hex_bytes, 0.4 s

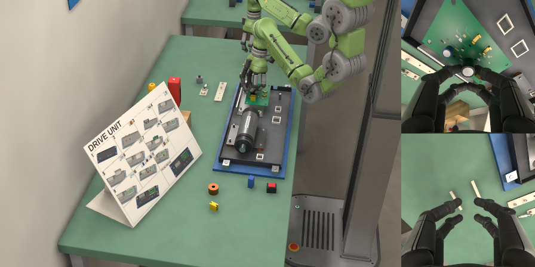R 205 1126 2076, 0 100 0, -59 0 -81, 21, tips 19 -19 146, 18 19 147, -18 19 147, -18 -19 147. L 175 1146 1777, -18 98 -10, 52 1 -85, 18, tips 18 16 145, 18 -17 146, -18 -5 141, -18 4 141. Base. Camera 1246, -1 61 79, 100 2 0

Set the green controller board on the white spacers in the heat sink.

7FB800803800800800D4480080080080080080080080080080080080077D7618D5835830823FA3800800800800800800800800800800800800800800800
